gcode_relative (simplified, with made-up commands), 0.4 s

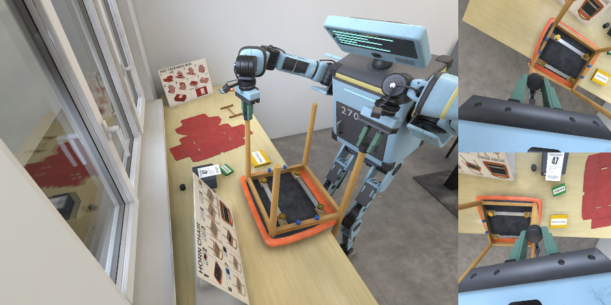R 556 -212 422, 1 0 -100, -2 -100 0, 29. L 350 192 421, 28 0 -96, 0 -100 0, 29. Base. Camera 1047 549 945, -36 -70 -62, -86 50 -6

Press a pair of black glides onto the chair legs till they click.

T1 G91 G1 X0.5 Y1.0 Z-6.8 A0.0 B0.0 C0.0 S0.4
T2 G91 G1 X-0.1 Y-1.0 Z-10.0 A0.0 B0.0 C0.0 S0.0
